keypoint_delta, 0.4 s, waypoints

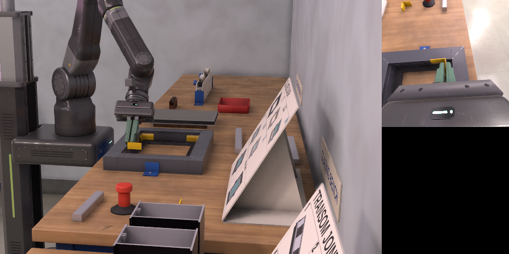R -170 424 1618, -8 74 -67, -99 -1 11, 4. Base. Camera 495, 0 23 97, 100 -1 0

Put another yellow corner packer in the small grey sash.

R500510500498500502507500501 B501500500
